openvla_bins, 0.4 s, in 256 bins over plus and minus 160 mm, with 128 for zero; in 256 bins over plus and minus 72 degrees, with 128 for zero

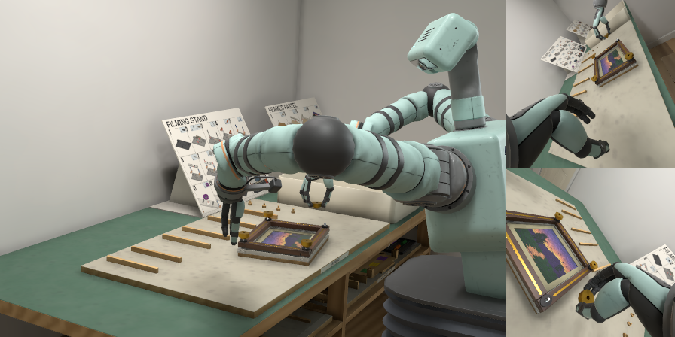R 164 89 1852, -4 98 20, -100 -6 8, 21, tips 13 23 104, 18 55 106, 4 57 105. L -42 133 1443, -4 98 20, 17 21 -96, 42, tips 13 -12 105, 18 -66 105, 3 -67 105. Base. Camera 560, 4 -98 -20

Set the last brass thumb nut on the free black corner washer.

129 127 125 129 128 128 19 128 128 128 128 128 128 128 128 128 129 128 125 129 128 128 133 128 128 128 128 128 128 128 128 128 97 148 128
